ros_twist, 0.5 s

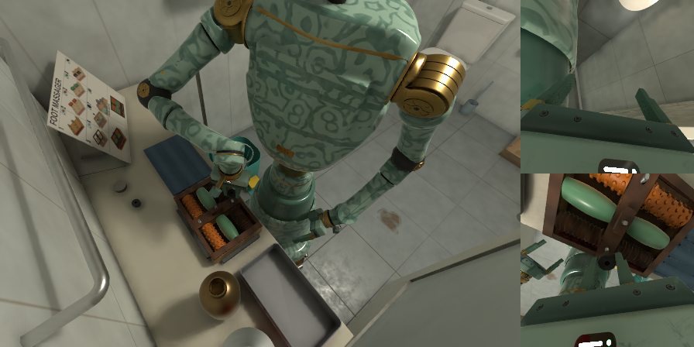R 290 -101 873, 0 0 -100, 33 -95 0, 29. L 175 135 635, 46 -62 -64, 89 29 36, 110. Base. Camera 618 162 1606, -50 -25 -83, -53 85 6

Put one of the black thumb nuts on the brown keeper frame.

right_twist: {linear: {x: -0.002, y: 0.000, z: -0.069}, angular: {x: -0.01, y: 0.01, z: -0.05}}
right_gripper: {position: 0.015}
left_twist: {linear: {x: 0.000, y: 0.000, z: 0.000}, angular: {x: 0.00, y: 0.00, z: 0.00}}
left_gripper: {position: 0.110}
cmd_vel: {linear: {x: 0.000, y: 0.000}, angular: {z: 0.000}}
